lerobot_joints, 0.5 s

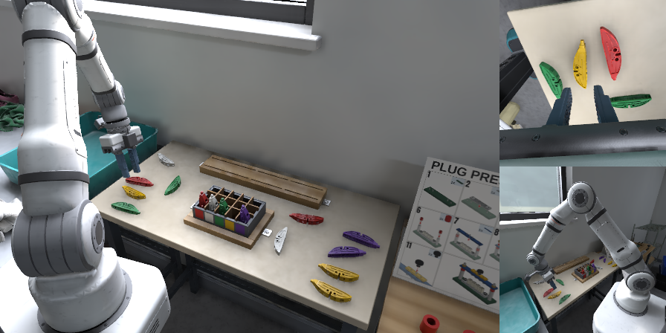R joints -27 35 109 -9 53 134, 470 175 80, -20 -24 -95, 97 -21 -15, 30. Torso joints 533. Base. Camera -243 -420 688, 78 25 -57, 31 -95 0
{"j1.pos": -26.6, "j2.pos": 35.0, "j3.pos": 109.0, "j4.pos": -8.6, "j5.pos": 53.1, "j6.pos": 134.0, "grip.pos": 27, "t1.pos": 533.1, "forward.pos": 0.0, "left.pos": 0.0, "turn_left.pos": 0.0}

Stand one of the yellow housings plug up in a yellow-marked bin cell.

{"j1.pos": -32.7, "j2.pos": 39.2, "j3.pos": 106.5, "j4.pos": -12.5, "j5.pos": 49.0, "j6.pos": 155.5, "grip.pos": 27, "t1.pos": 533.1, "forward.pos": 0.1, "left.pos": 0.0, "turn_left.pos": 0.0}
